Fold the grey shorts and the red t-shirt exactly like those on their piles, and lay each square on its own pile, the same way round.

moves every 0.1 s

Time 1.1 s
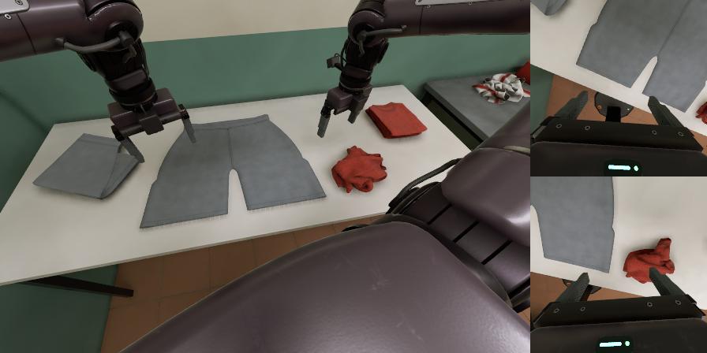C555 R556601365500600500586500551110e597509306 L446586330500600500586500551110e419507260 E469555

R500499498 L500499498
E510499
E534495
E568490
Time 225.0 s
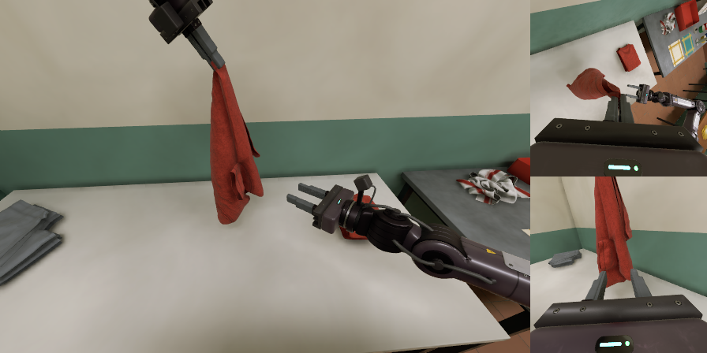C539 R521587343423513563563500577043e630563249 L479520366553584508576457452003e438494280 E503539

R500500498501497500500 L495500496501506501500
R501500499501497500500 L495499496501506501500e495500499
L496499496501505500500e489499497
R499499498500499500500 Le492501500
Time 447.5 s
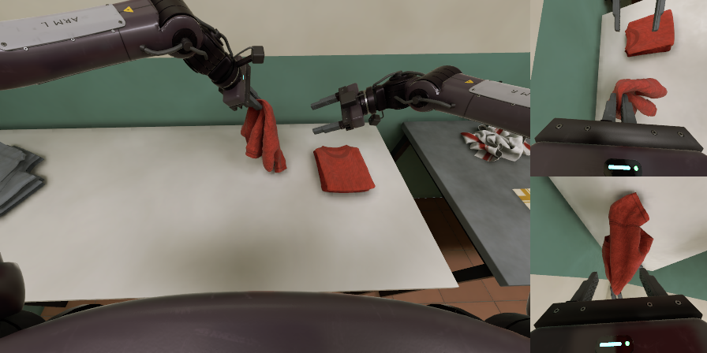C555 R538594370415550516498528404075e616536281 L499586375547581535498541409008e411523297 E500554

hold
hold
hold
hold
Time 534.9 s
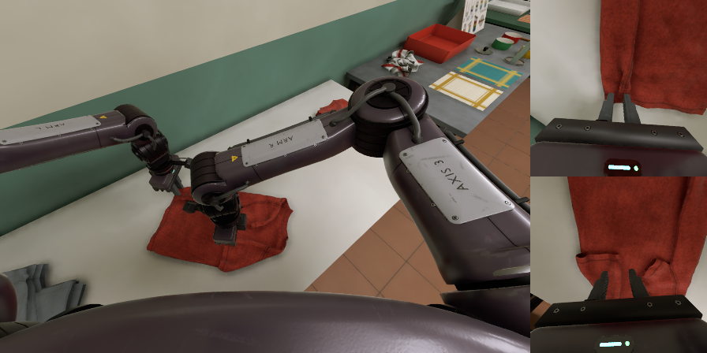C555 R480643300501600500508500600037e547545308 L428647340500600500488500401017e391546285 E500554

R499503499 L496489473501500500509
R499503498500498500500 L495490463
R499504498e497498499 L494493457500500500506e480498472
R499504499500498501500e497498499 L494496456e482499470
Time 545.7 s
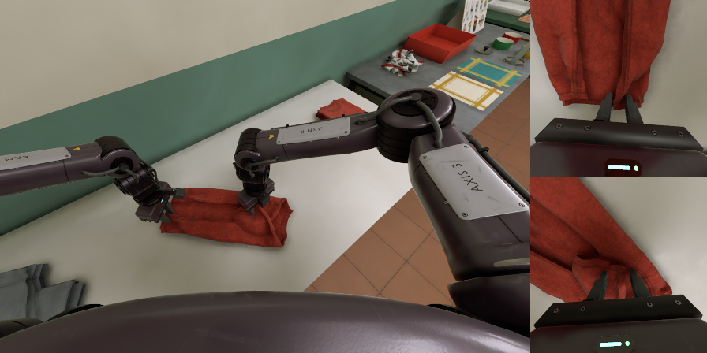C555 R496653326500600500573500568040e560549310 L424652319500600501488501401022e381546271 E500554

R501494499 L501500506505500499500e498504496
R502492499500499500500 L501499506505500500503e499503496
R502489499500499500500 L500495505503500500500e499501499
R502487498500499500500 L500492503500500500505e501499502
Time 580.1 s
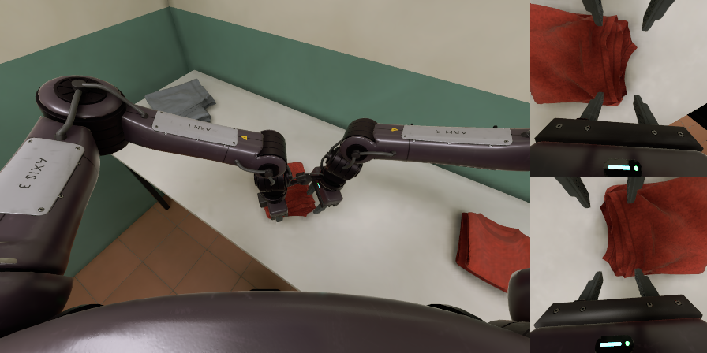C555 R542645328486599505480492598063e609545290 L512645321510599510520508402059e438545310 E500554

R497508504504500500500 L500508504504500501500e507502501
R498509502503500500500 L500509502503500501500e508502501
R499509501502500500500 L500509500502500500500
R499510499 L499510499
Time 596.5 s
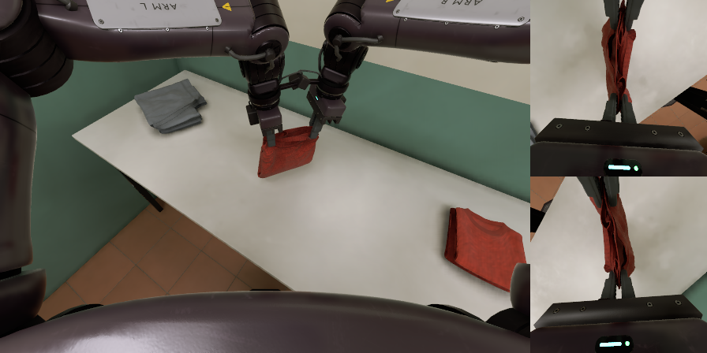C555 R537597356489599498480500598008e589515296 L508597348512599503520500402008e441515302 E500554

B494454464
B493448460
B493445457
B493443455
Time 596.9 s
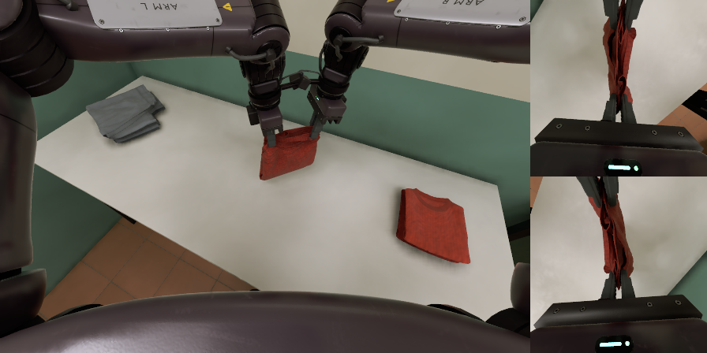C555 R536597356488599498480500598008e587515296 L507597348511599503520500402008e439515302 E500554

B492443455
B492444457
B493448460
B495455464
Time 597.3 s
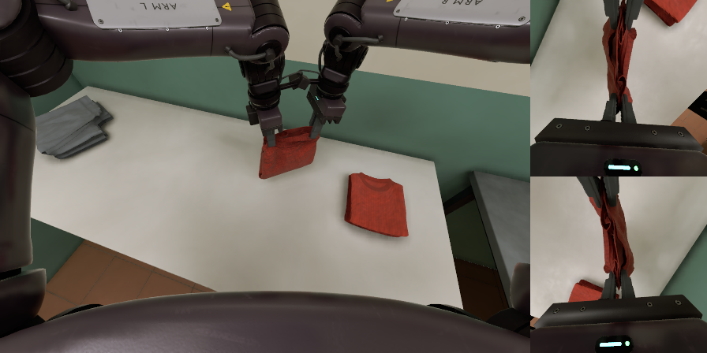C555 R536597356488599498480500598008e586514296 L507597348511599503520500402008e438515302 E500554

B496463470
B497471477
B498481486
B499492494
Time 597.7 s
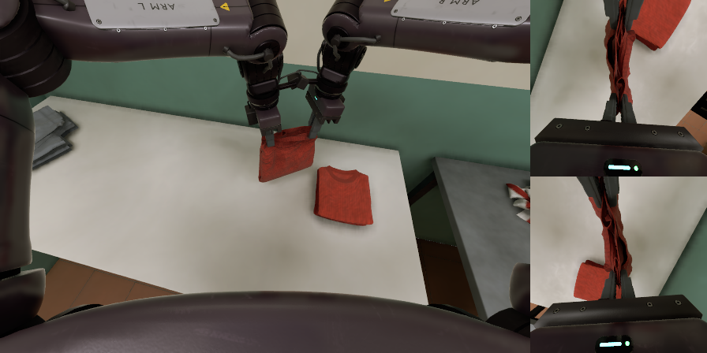C555 R535597356488599498480500598008e584515296 L506597348511599503520500402008e437515302 E500554

hold
B500500499
B500498498
B500496497
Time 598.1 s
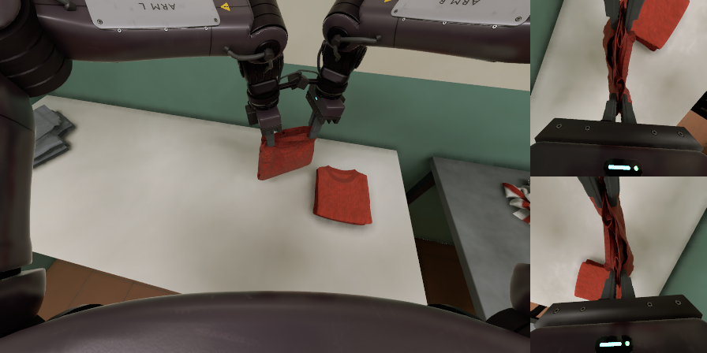C555 R536597356488599498480500598008e588515296 L507597348512599503520500402008e440515302 E500554

B500495497
B499495496
B499494496
B499494495
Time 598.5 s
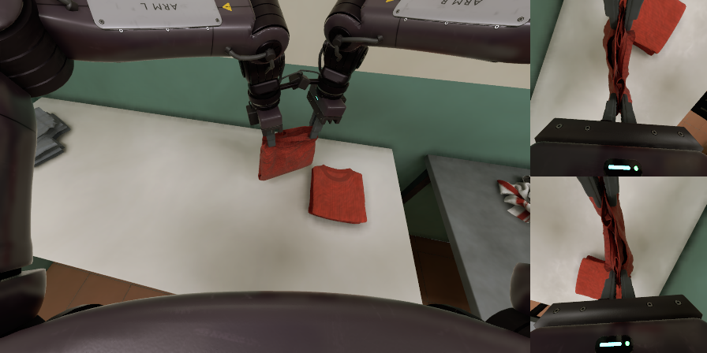C555 R536597356488599498480500598008e586515296 L507597348511599503520500402008e439515302 E500554

B499493495
B499492494
B500491494
B500491493
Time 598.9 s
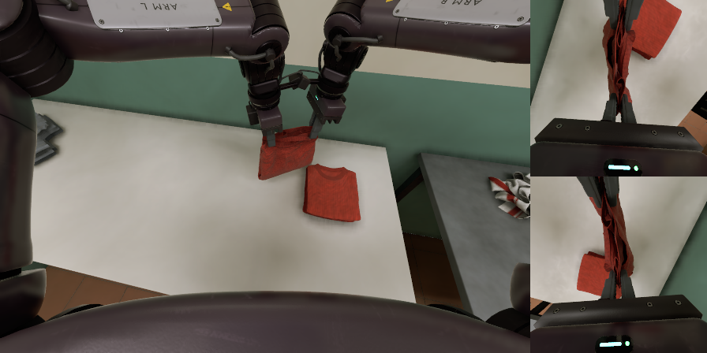C555 R536597356488599498480500598008e587515296 L507597348512599503520500402008e439515302 E500554

B499491493
B499491492
B499490492
B499489492
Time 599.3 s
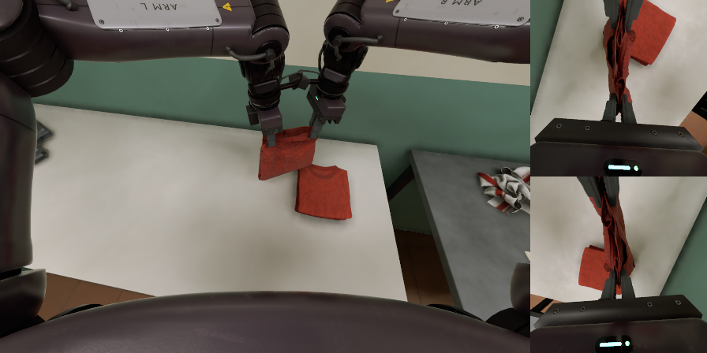C555 R536597356488599498480500598008e587515296 L507597348511599503520500402008e440515302 E500554

B499489492
B499490492
B499490492
B499489492
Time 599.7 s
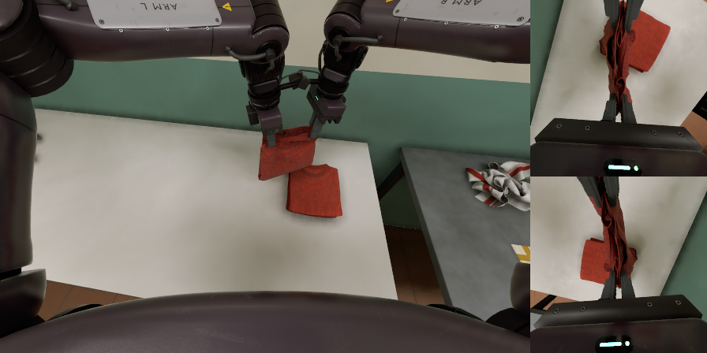C555 R536597356488599498480500598008e586515296 L507597348511599503520500402008e439515302 E500554

B499489492
B499490492
B499491492
B499491492
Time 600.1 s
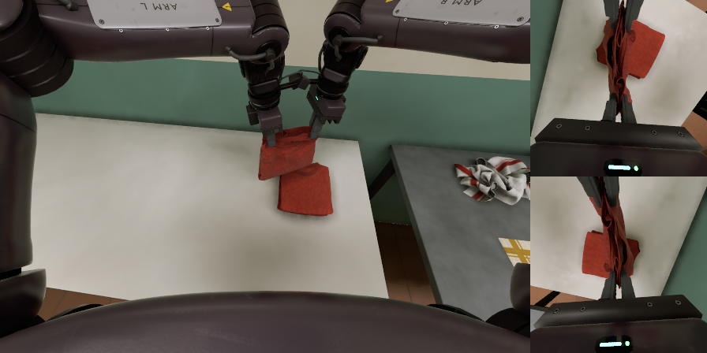C555 R536597356488599498480500598008e586515296 L507597348511599503520500402008e439515302 E500554

B499491493
B499491494
B499492494
B499493494
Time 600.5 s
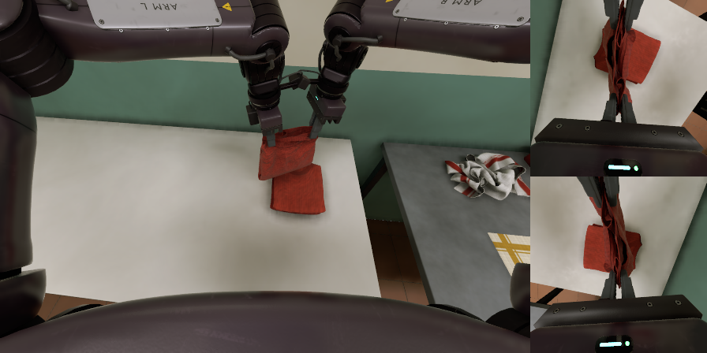C555 R536597356488599498480500598008e586515296 L507597348511599503520500402008e439515302 E500554

B499494495
B500494496
B500495496
B500496497
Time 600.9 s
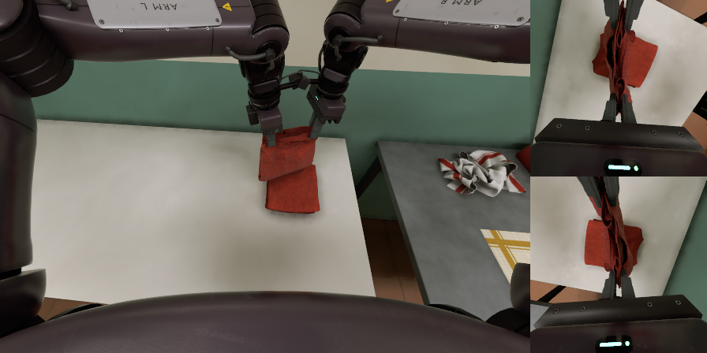C555 R536597356488599498480500598008e586515296 L507597348511599503520500402008e439515302 E500554

B499497498
B500498498
hold
hold
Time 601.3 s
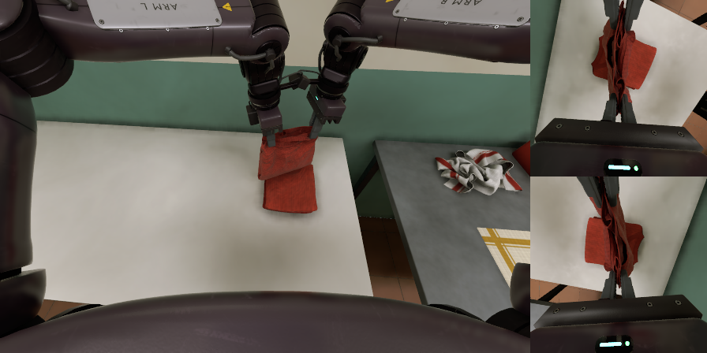C555 R536597356488599498480500598008e586515296 L507597348511599503520500402008e439515302 E500554

hold
hold
hold
hold
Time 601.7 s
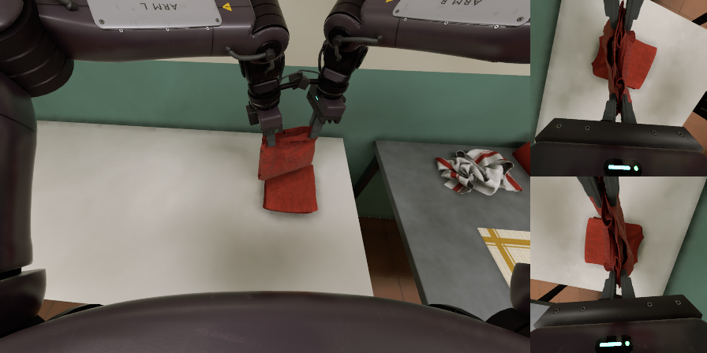C555 R536597356488599498480500598008e587515296 L507597348511599503520500402008e439515302 E500554

hold
hold
hold
hold
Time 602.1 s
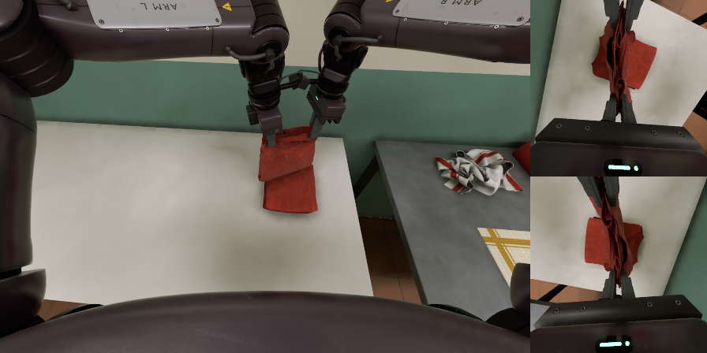C555 R536597356488599498480500598008e587515296 L507597348511599503520500402008e439515302 E500554

hold
hold
hold
hold
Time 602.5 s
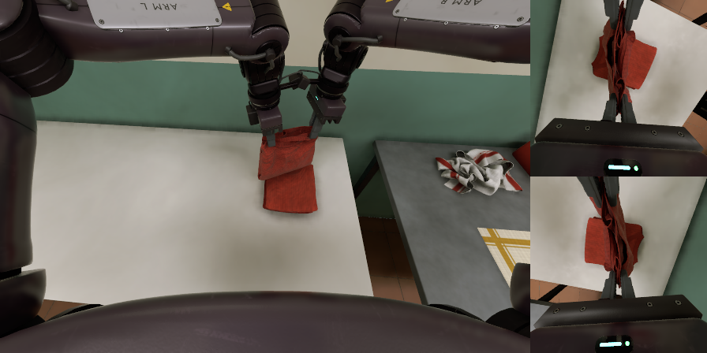C555 R536597356488599498480500598008e587515296 L507597348511599503520500402008e439515302 E500554

hold
hold
hold
hold
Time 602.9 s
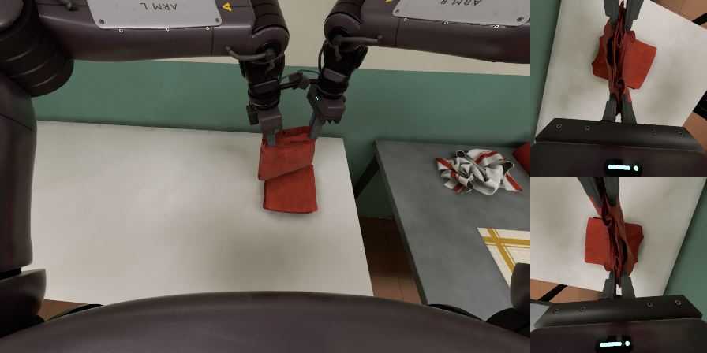C555 R536597356488599498480500598008e587515296 L507597348511599503520500402008e439515302 E500554

hold
hold
hold
hold
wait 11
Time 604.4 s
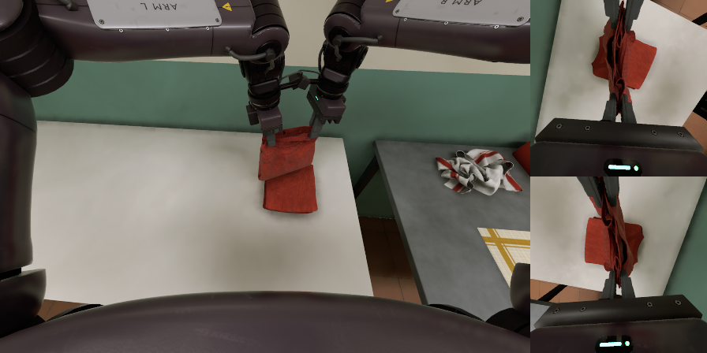C555 R536597356488599498480500598008e587515296 L507597348511599503520500402008e439515302 E500554

R500499495500501500500 L500500496500501500500
R500500492500502500500 L500500494500502500500
R501500490 L500500492500502500500
R502500488500502500500 L500500491500502500500
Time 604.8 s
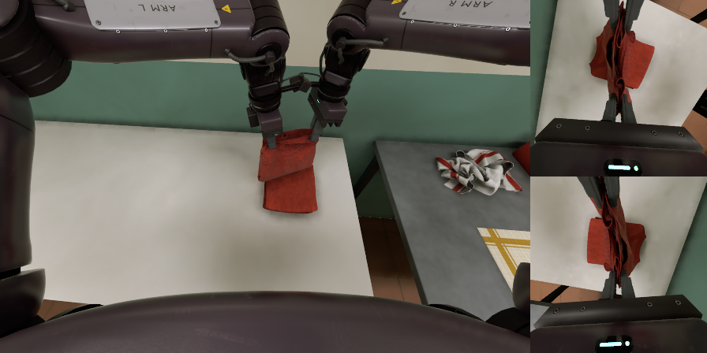C555 R536597353488599498482500598008e589515295 L507597346511599502518500402008e438515302 E500554

R501500487500503500500 L501500490500503500500
R501501486500503500500 L501501489500503500500
R502501485500503500500 L501501489500503500500
R502501485500504500500 L501501488500503500500
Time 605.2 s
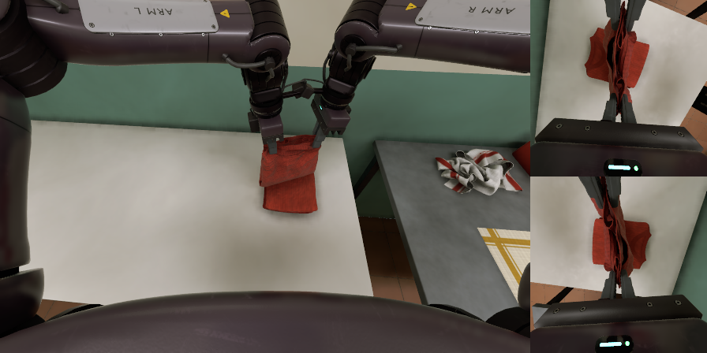C555 R537598347488599499486500599008e594515293 L508598342511599502514500401008e437515302 E500554

R502501484500504500500 L501501487500504499500
R502501483500503500500 L501501487500504499500
R502501483500503500500 L501501487500504500500
R502501482499504499500 L501501487500504500500
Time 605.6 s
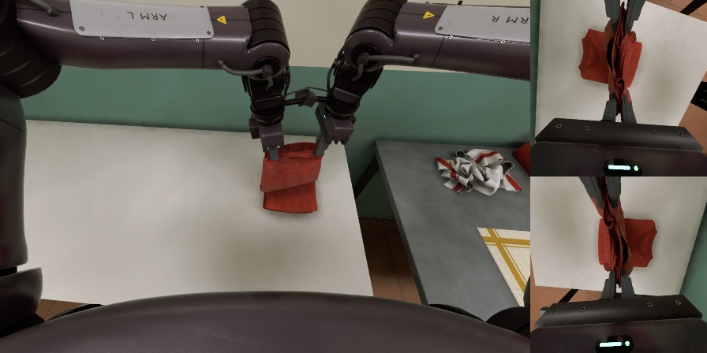C555 R538599341488599499492500600008e599517290 L509599337512599501508500400008e435515302 E500554

R502501482499504499500 L501501487500504500500
R501501483500504500500 L501501487500504500500
R501501483500504500500e509500493 L501501487500504500500
R502501483500503500500 L501501486500503500500
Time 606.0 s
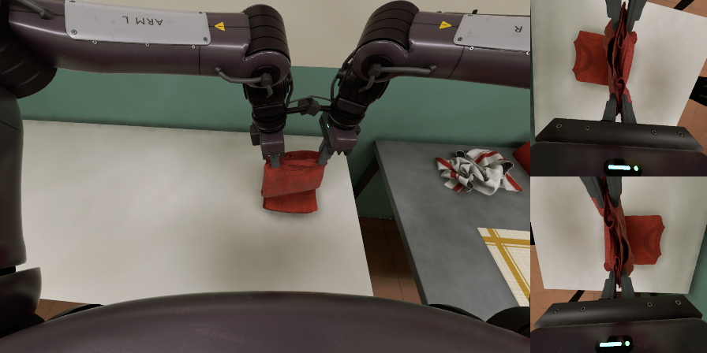C555 R539599334488599500497500600008e603517287 L510599332512599501503500400008e434515302 E500554

R502501483500503500500 L501501487500503500500
R501500484500504500500 L501501488500504500500
R501500485500503500500 L501501489500504500500
R501501486500503500500 L501501490500503500500e500498499
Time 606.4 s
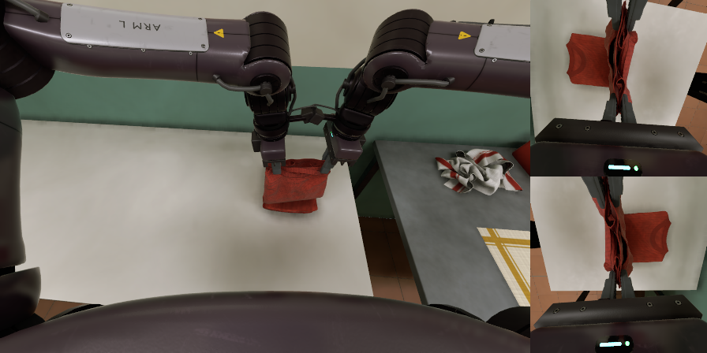C555 R540600328488599500501500600008e607518284 L510600328512599500498500400008e433515302 E500554

R501501487500503500500 L501501490500502500500
R501500488500502500500 L500500491500502500500
R501500490500502500500e501497497 L500500492500502499500
R500500492e500495497 L500500493500502499500
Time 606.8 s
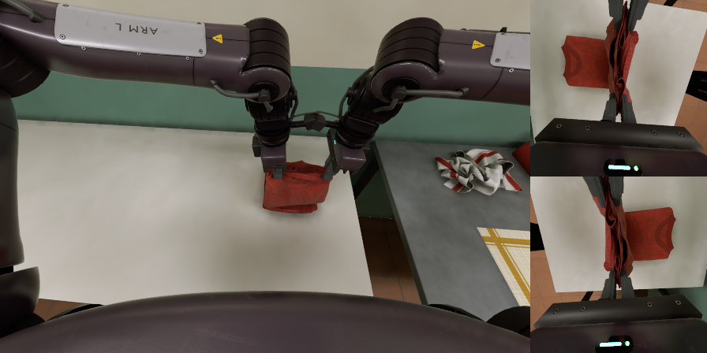C555 R541601323488599501505500600008e610519281 L511601324512599500495500400007e433515302 E500554

R499500495
R499500497500501500500 L499500498
hold
hold
